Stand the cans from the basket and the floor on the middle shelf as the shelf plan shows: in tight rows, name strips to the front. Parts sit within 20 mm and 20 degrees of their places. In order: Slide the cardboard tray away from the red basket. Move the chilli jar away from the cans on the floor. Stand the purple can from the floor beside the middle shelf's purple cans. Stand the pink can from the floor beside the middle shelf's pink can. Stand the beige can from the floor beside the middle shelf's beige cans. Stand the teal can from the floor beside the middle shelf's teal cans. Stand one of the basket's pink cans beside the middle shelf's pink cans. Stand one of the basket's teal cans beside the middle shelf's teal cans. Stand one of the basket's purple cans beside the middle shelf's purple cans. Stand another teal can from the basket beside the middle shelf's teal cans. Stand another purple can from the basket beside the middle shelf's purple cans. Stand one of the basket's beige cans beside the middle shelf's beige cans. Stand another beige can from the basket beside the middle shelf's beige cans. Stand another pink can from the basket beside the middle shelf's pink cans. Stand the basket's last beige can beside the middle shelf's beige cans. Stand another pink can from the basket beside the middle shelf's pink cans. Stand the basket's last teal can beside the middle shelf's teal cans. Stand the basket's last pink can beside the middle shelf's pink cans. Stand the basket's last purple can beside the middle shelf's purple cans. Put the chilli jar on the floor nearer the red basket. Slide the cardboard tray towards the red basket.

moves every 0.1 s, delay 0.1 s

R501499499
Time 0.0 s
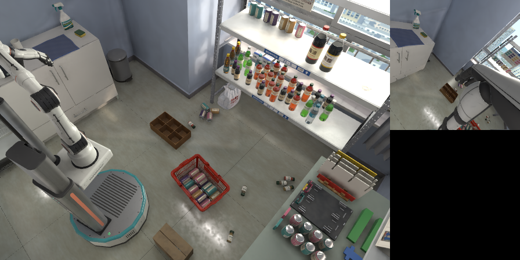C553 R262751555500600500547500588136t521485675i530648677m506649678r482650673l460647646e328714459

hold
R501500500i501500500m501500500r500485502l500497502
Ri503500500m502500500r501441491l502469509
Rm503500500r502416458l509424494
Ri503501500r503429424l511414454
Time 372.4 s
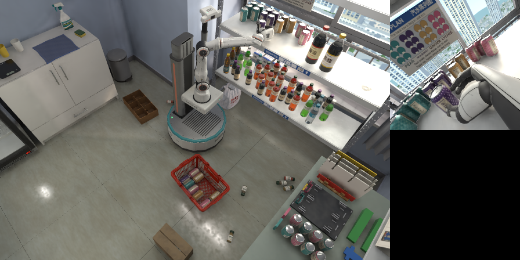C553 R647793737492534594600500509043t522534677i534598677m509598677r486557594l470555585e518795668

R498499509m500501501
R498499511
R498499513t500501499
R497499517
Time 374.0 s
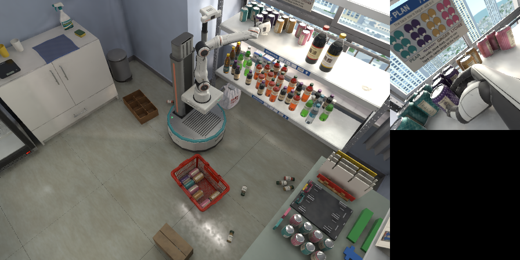C553 R645793759492534594600500508044t521533676i534598678m509599678r486557594l469555585e519794667

Ri499500500
R499499499
hold
Ri501501500
R499499499t500501499
R498499499
hold
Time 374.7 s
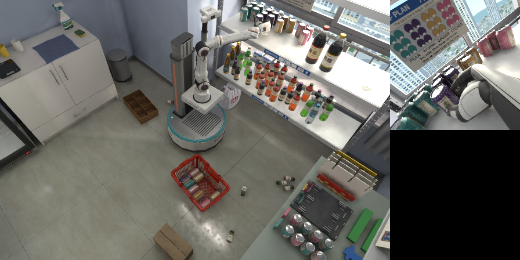C553 R645793759492534594600500508044t521534677i534599678m509599678r486557594l469555585e519794667

hold
Rt500499500
hold
R499499496t500495500i500503500m500504500
R500499490
R501499483
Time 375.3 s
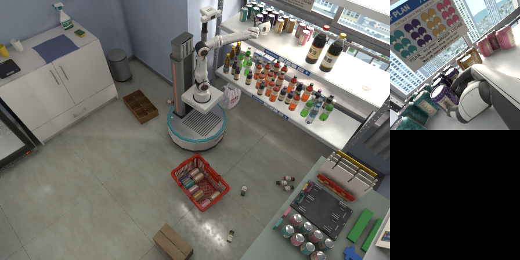C553 R645793758492534594600500508048t521532676i534601678m509601678r486557594l469555585e518795667

R501498477
R501494472
R502488465
R501482461
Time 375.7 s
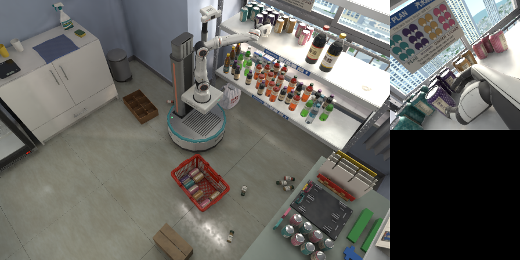C553 R645792747493534594600500508052t521529676i534603678m509603678r486557594l469555585e517795667

R498478460
R489477462
R478479464
R469482464
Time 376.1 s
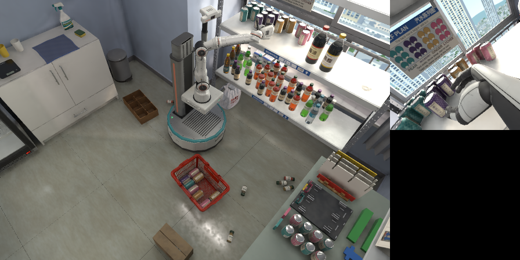C553 R642783730493534594600500507052t521529676i534603678m509603678r486557594l469555585e514795668

R465486464
R466490467
R467493468
R473496474
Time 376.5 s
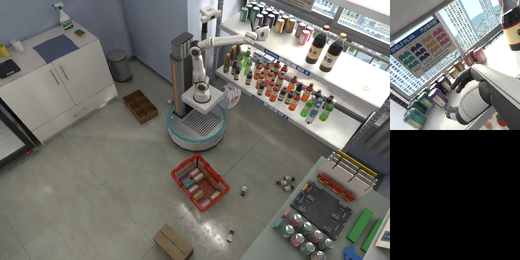C553 R628778715494534594600499507052t521529676i534603678m509603678r486557594l469555585e503797672

R481498481
R490499489
R496499495
hold
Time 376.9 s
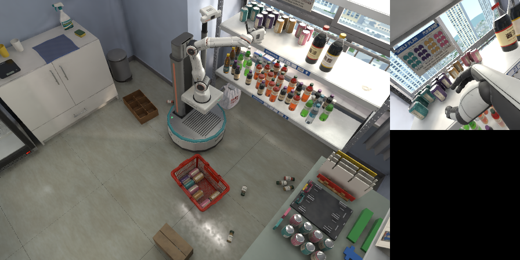C553 R621777708494534594600499507052t521529676i534603678m509603678r486557594l469555585e501797675

hold
hold
B504502495
B510506485
